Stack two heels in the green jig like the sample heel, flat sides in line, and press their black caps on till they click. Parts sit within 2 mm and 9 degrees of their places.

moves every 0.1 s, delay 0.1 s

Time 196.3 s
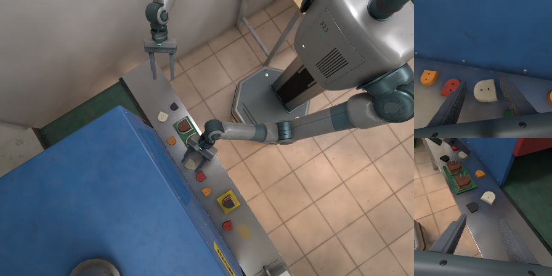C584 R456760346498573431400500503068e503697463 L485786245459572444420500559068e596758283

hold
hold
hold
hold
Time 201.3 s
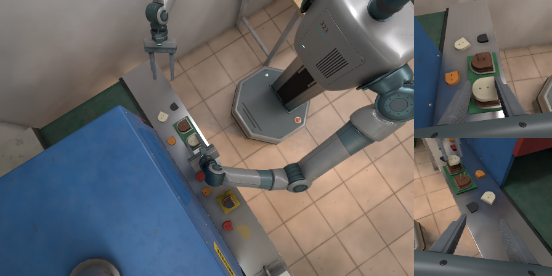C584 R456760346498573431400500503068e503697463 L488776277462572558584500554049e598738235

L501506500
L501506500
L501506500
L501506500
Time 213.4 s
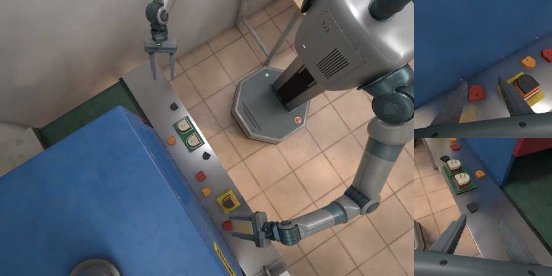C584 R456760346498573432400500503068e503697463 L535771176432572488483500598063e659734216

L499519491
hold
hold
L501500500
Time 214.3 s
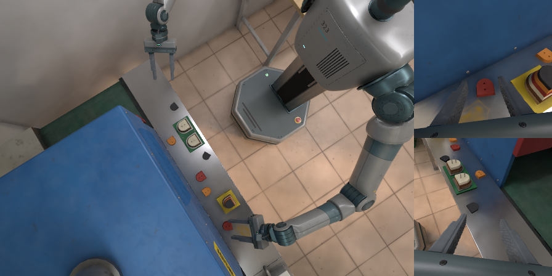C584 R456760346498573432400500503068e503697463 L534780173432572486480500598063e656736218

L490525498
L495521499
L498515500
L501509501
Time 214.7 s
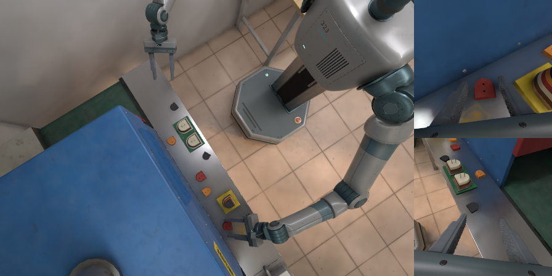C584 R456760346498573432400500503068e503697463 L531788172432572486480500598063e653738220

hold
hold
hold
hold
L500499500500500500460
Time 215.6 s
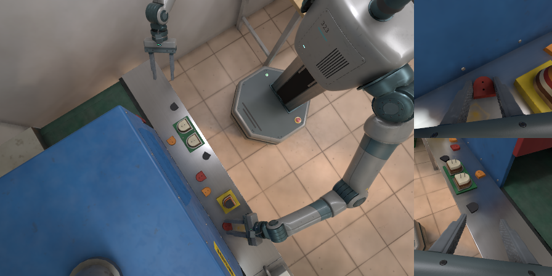C584 R456760346498573432400500503068e503697463 L531789172432572486480500598044e653739220

L500483501500500500490
L499469505
L497456511500499500500
L494448521500497500500
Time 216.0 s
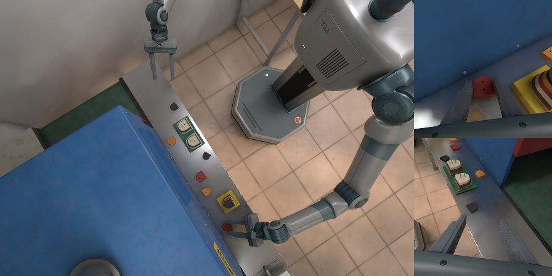C584 R456760346498573432400500503068e503697463 L530781173432572486480500598044e654737218

L490444531500495500500
L487446540500494500500
L484451548500492500500
L482458554500491500500e470515513
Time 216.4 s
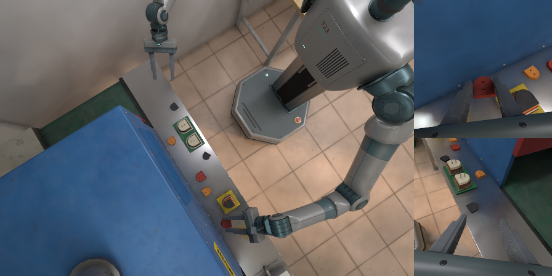C584 R456760346498573432400500503068e503697463 L526764185433572481473501596044e651737218

L480465558500490500500
L479472561500490501500
L477478563500489501500
L477483565501490500500
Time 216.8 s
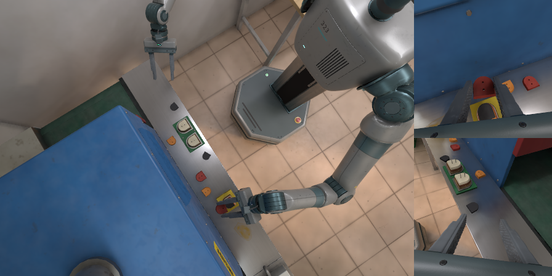C584 R456760346498573432400500503068e503697463 L519754205436572473462501593044e638743225

L476488566501490500500
L475493566500491500500
L475498566500491500500
L475502566500492500500
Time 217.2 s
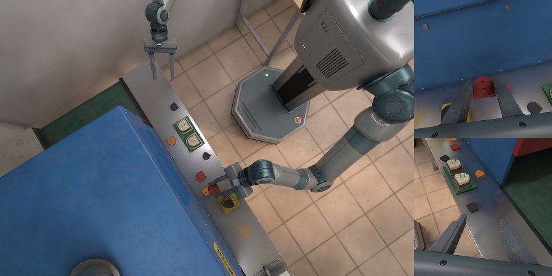C584 R456760346498573432400500503068e503697463 L510751227439572466452501588044e621750237

L475506566500493500500
L474510566500495500500
L474514565
L474518564e471507543
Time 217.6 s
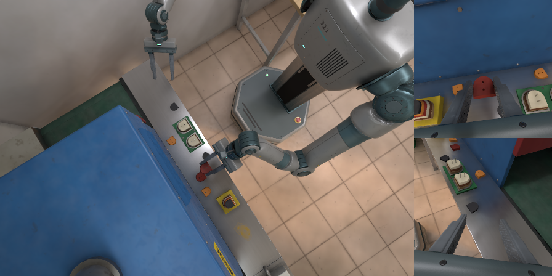C584 R456760346498573431400500503068e503697463 L501754248442572462446501584044e607754253

L474522563e476506542
L475525558e480505539
L477526551
L482525539
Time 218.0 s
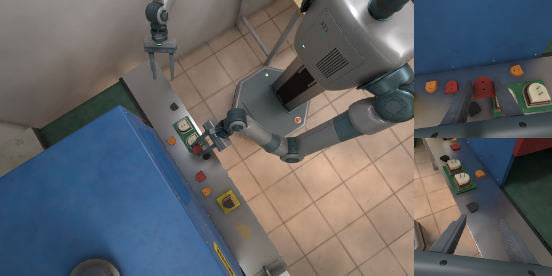C584 R456760346498573431400500503068e503697463 L493762268442572462446501584044e600756267

L487522527
L492516516
hold
hold
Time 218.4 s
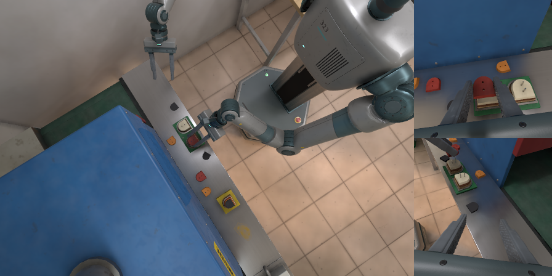C584 R456760346498573431400500503068e503697463 L489769275442572462446501584044e599757272

L501500500
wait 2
L501500499
L502502499
L502505499
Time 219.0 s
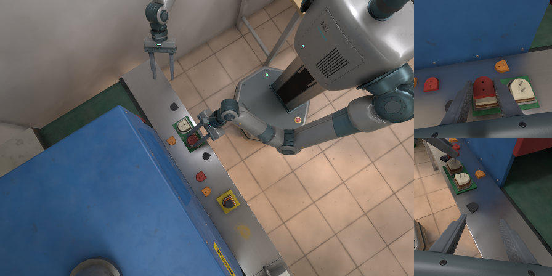C584 R456760346498573431400500503068e503697463 L488769275442572462446501584044e599757272

L502506499
L502506499
L501506499
L501506500
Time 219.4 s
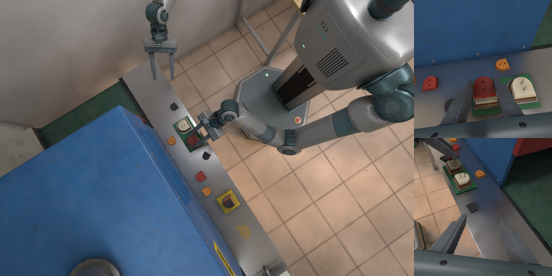C584 R456760346498573431400500503068e503697463 L489771275442572462446501584044e600758273

L501507500
L502507500
L502507499
L501506499
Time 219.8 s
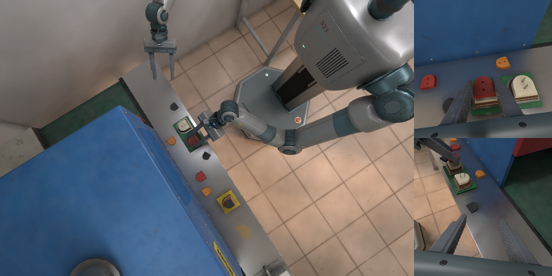C584 R456760346498573431400500503068e503697463 L489774275442572462446501584044e601758273

L501506500
L501506500
L501507500
L501507500
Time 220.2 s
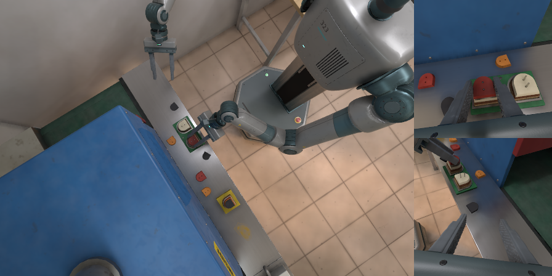C584 R456760346498573431400500503068e503697463 L489776275442572462446501584044e602759273

L501506500
L501505500
L502504500
hold
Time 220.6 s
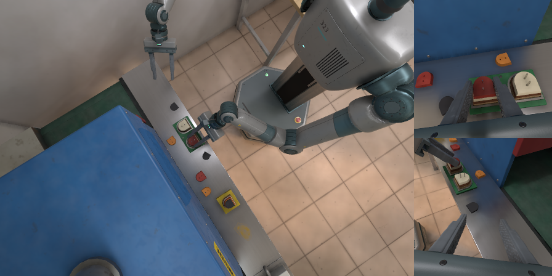C584 R456760346498573431400500503068e503697463 L489779275442572462446501584044e603759273

hold
hold
L501500499500500500518
hold
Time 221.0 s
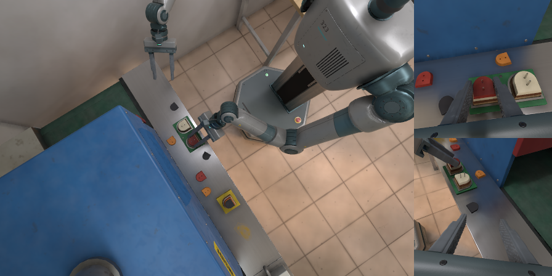C584 R456760346498573431400500503068e503697463 L489779275442572462446500584049e603759273

hold
L501499500
L502498500
L505492500e497498497
L509484498e498498495
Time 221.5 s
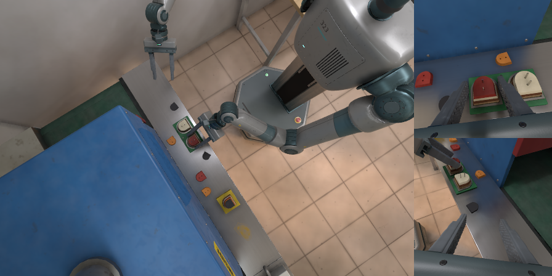C584 R456760346498573431400500503068e503697463 L489778275442572462446501584062e603759273

L514477489500499500500e501497489
L519473478e505497483
L522476464500498500500e510497476
L522482453500497500500e515497470
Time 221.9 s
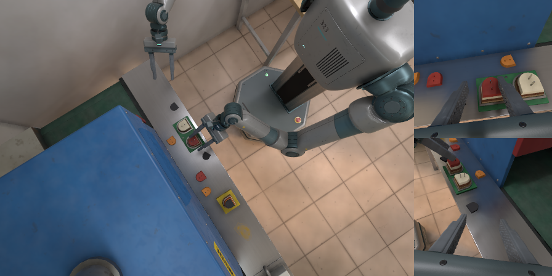C584 R456760346498573431400500503068e503697463 L494771269442572462445501584062e605759268

L520491446e519497467
L518497442500498501500e522496466
L516504441500498500500e524496466
L513509443e524495468
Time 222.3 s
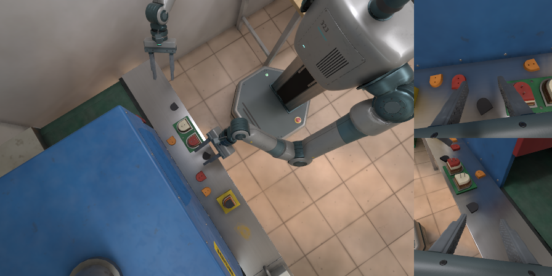C584 R456760346498573431400500503068e503697463 L500769251443572461443500582062e612758257

L509515449e521495473
L504518457
L500519469
L498516480
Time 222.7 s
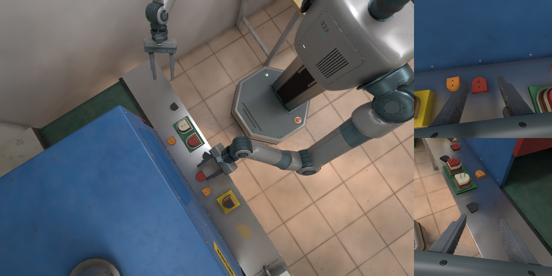C584 R456760346498573431400500503068e503697463 L502775236444572460443500582062e618756249

L498511489
hold
hold
hold
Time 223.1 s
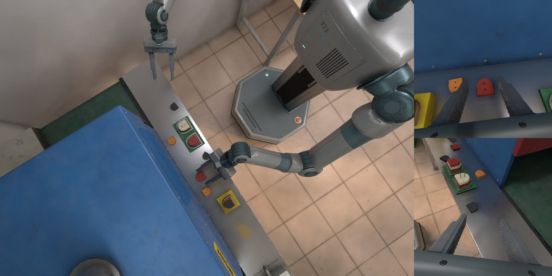C584 R456760346498573431400500503068e503697463 L501778233444572460443500582062e619756249

L497508497
L492517494
L491524493
L493525495
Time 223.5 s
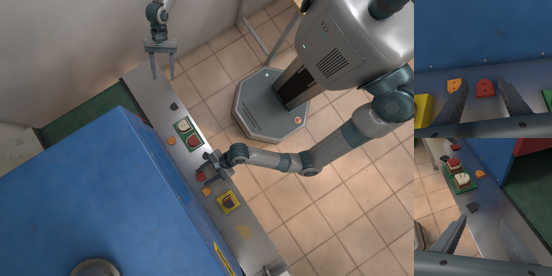C584 R456760346498573431400500503068e503697463 L499782232444572460443501582062e618756249

L497521497
L500516499500500501500
L501509499
hold
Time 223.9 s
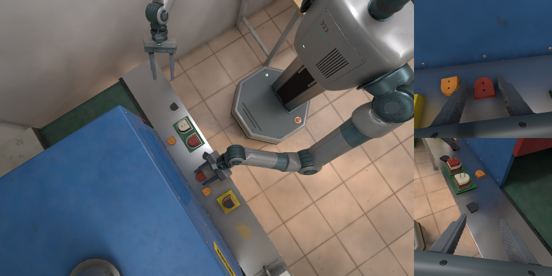C584 R456760346498573431400500503068e503697463 L498789231443572460443500582062e619757251

hold
hold
L501499500500500500460
L501499500500500500460
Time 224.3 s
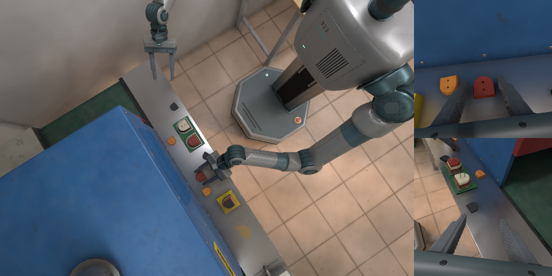C584 R456760346498573431400500503068e503697463 L498789231443572460443500582045e619757251

L501499500500500500460
L501499500500500500490
L501497500500500500490
L500490504500500500490
L498480510
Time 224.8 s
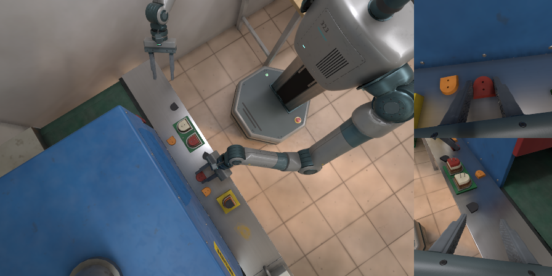C584 R456760346498573431400500503068e503697463 L498788231443572460443500582044e619757251

L493472522e482497505
L489467534
L485467547
L483468556
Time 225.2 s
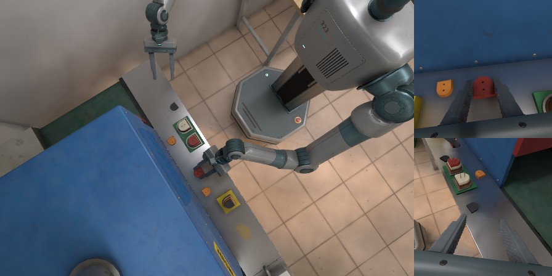C584 R456760346498573431400500503068e503697463 L495779241443572460443500582044e613757254

L481471561
L480474563500501500500e462496535
L480478564e463495536
L479480565500502500500e465493537
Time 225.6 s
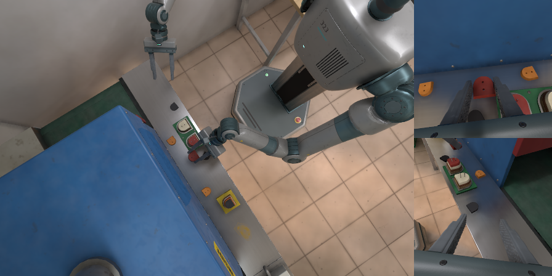C584 R456760346498573431400500503068e503697463 L488770261443572460443501582044e600756266

L479484566e467493541
L479488566500502501500e469492542
L481493561500502501500e474493539
L484498553e479493534
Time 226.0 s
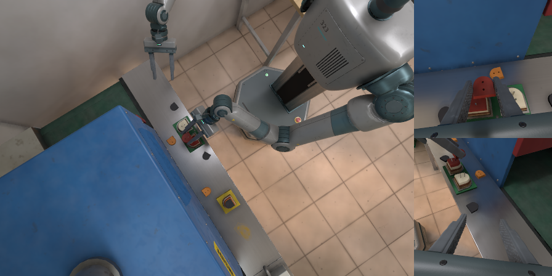C584 R456760346498573431400500503068e503697463 L480766283442572461444501583044e590754279

L488504539500502500500
L493508526
L497508514
hold
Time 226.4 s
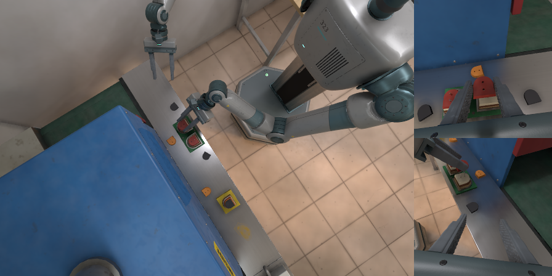C584 R456760346498573431400500503068e503697463 L477768294442572462446501584044e587753286

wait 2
L501499500
hold
L501500500
L501502499
L501505499
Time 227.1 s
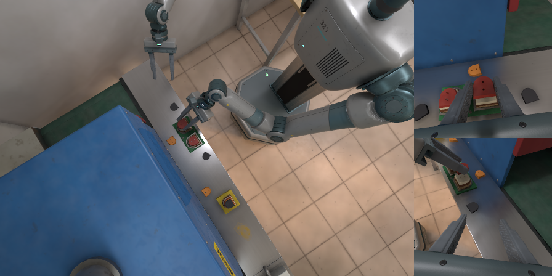C584 R456760346498573431400500503068e503697463 L476769294442572462446501584044e587753287

L501506499
L501506499
L501506500
L501506500
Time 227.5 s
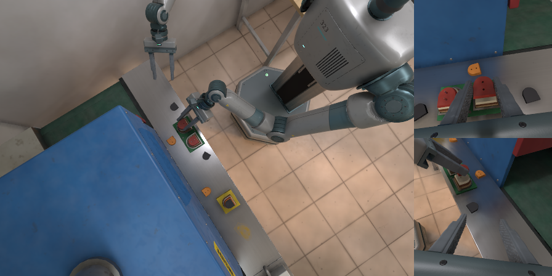C584 R456760346498573431400500503068e503697463 L476771294442572462446501584044e588754287

L501507500
L501507500
L502507500
L502506500
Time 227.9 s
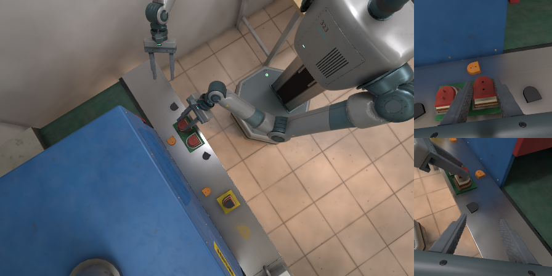C584 R456760346498573431400500503068e503697463 L476774294442572462446501584044e589754287

L502506500
L501506500
L501506500
L501506499
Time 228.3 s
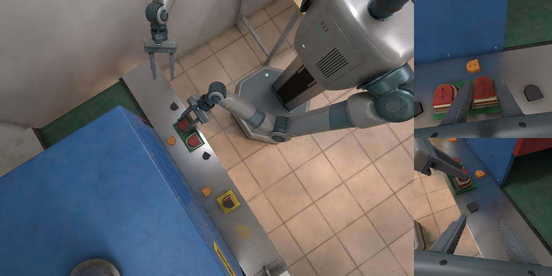C584 R456760346498573431400500503068e503697463 L476776294442572462446501584044e590755287

L501506499
L501505499
L501503500
hold
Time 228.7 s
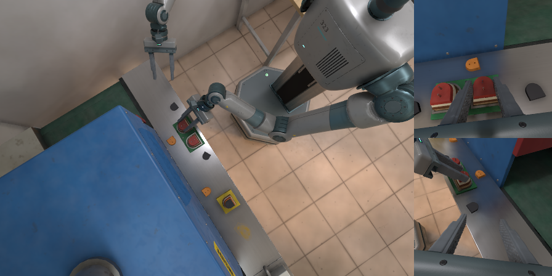C584 R456760346498573431400500503068e503697463 L476779294442572462446501584044e590755287

hold
L502500500500500500513
hold
hold
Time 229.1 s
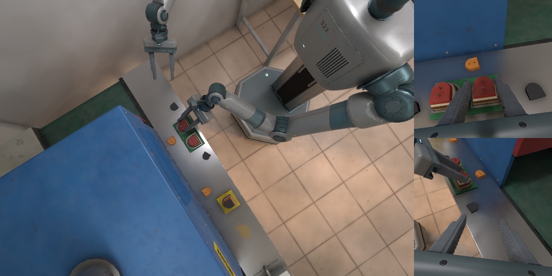C584 R456760346498573431400500503068e503697463 L476779294442572462446501584057e590755287

hold
L502496500
L504488501
L504479499500499500500
L499471492500497500500e486491497
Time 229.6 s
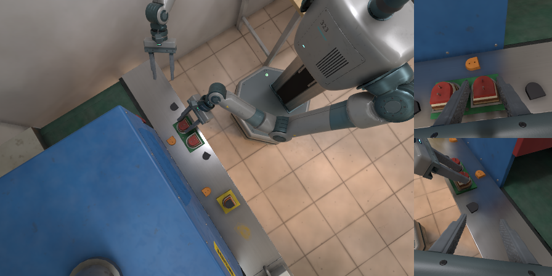C584 R456760346498573431400500503068e503697463 L477777294442572462446501584057e590755287

L491471481500494500500
L479483469500491500500
L472499462500490500500
L471513464500492500500
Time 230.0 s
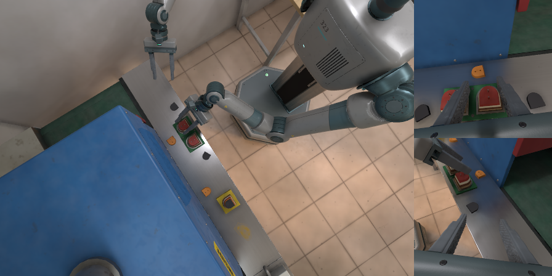C584 R456760346498573431400500503068e503697463 L473770288445572458440501580057e583750286

L476519470500494501500
L483520480
L489516487
L495510494
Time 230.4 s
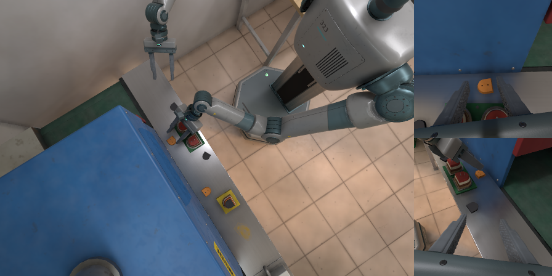C584 R456760346498573431400500503068e503697463 L465776278448572454435501576057e579747285

hold
hold
hold
L497508496
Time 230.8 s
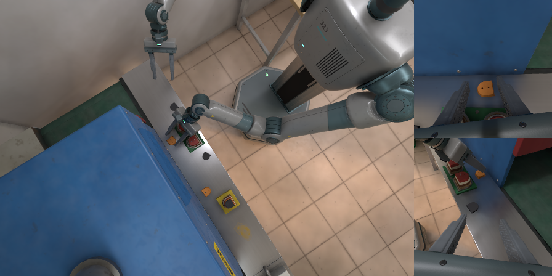C584 R456760346498573431400500503068e503697463 L464778277447572454435500576057e579747285

L492517493
L491524492
L493525494e495496498
L497521496500501500500
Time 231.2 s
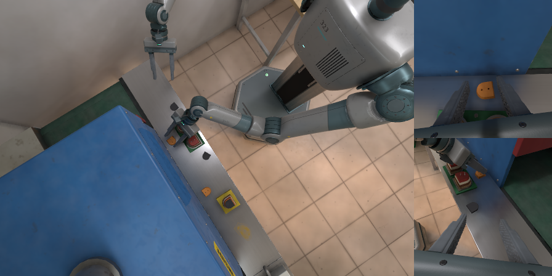C584 R456760346498573431400500503068e503697463 L461784276447572454435500576057e578747285

L499515498
L501508499
hold
hold
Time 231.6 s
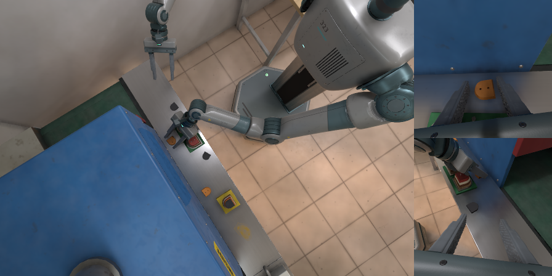C584 R456760346498573431400500503068e503697463 L460789275447572454435501576057e579747284

L501499500
L501499500
hold
L501499500501500500460
L501499500500500500460
L501498500500500500460
